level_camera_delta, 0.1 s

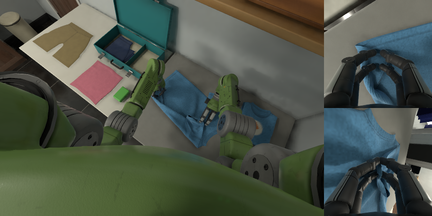R 248 756 198, -37 67 -64, -34 -74 -58, 0, tips 19 -1 147, 18 8 147, -18 10 148, -18 -7 148. L -30 762 391, 0 100 0, 89 0 46, 6, tips 18 11 147, 18 -11 146, -18 -11 147, -18 11 147. Base. Camera 1565, 0 94 35, 100 0 0

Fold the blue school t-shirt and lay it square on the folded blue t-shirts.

R500500500500500500501t500526483i500462474m500460473r500539473 L495500505500490500499t500500500i500500500m500500500r500500500 B500500500
